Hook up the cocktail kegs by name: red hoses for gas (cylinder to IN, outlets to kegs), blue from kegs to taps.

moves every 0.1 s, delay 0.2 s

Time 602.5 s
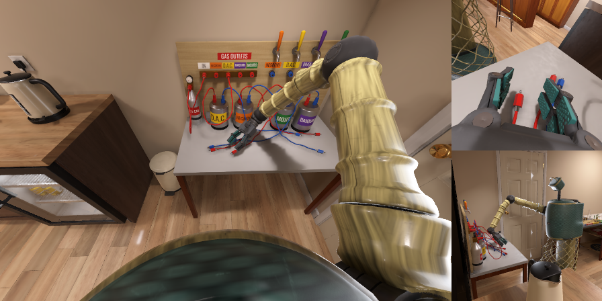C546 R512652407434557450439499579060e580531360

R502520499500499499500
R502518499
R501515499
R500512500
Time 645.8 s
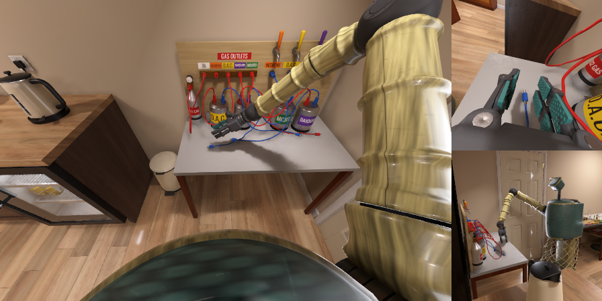C546 R485636412418557502503501600038e581511350

R487523513501493500500
R493512510500496500500
hold
R500500501
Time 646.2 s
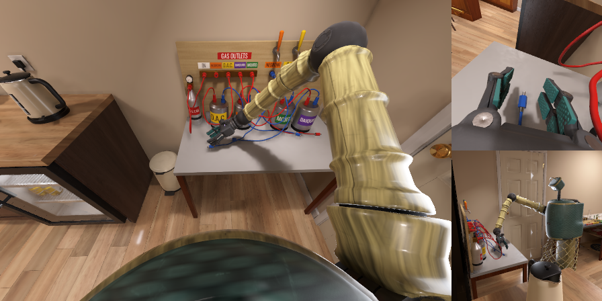C546 R477651416419557488485501599059e568525359

hold
hold
R501509500501499499470
R503518500501498499500
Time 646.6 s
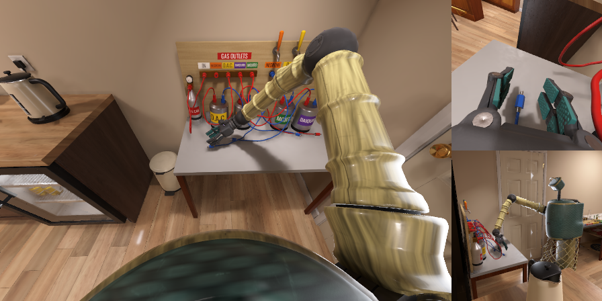C546 R476652418419557486484501599059e566527361

R502522500500498500500
R501520501
R501516500
R500512500
